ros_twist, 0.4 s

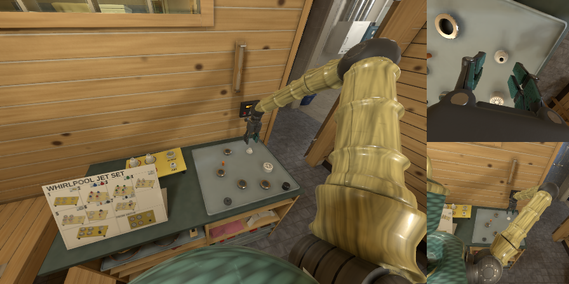R 747 -559 129, 0 2 -100, -10 -100 -2, 58. Base. Head -22 40. Camera 129 -33 754, 71 -28 -64, -37 -93 0

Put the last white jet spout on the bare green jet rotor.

twist: {linear: {x: -0.006, y: -0.025, z: -0.090}, angular: {x: 0.00, y: 0.00, z: 0.00}}
gripper: {position: 0.058}
cmd_vel: {linear: {x: 0.000, y: 0.000}, angular: {z: 0.000}}
head: {pan: 0.00, tilt: 0.00}
